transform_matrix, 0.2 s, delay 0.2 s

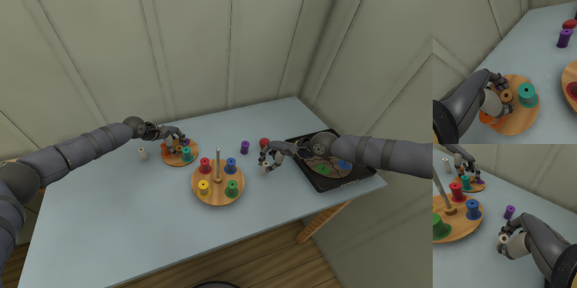R 545 -180 52, -15 33 -93, 91 42 0, 18, tips 15 28 125, 24 60 126, 6 62 126, -10 40 66, -21 39 59. L 649 154 27, -12 -29 -95, -93 37 0, 38, tips 15 -20 125, 24 -73 125, 6 -73 125, -10 -40 66, -21 -40 60. Base. Head 0 48. Camera 129 0 628, 67 0 -74, 0 -100 0
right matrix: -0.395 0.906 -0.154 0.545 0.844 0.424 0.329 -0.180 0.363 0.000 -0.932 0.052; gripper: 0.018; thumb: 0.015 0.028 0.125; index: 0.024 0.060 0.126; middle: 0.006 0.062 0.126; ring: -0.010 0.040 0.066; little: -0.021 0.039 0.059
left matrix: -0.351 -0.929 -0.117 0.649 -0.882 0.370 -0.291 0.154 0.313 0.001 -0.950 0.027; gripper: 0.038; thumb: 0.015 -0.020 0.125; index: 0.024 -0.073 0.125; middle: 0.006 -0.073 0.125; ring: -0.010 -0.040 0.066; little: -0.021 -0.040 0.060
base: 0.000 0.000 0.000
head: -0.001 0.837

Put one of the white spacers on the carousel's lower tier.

right matrix: -0.395 0.906 -0.154 0.545 0.844 0.424 0.328 -0.181 0.363 -0.001 -0.932 0.056; gripper: 0.000; thumb: 0.017 0.050 0.117; index: 0.022 0.050 0.122; middle: 0.005 0.053 0.121; ring: -0.010 0.040 0.062; little: -0.020 0.039 0.056
left matrix: -0.351 -0.929 -0.117 0.649 -0.882 0.370 -0.291 0.154 0.314 0.001 -0.950 0.027; thumb: 0.015 -0.021 0.125; middle: 0.006 -0.073 0.126; ring: -0.010 -0.040 0.065; little: -0.021 -0.040 0.059
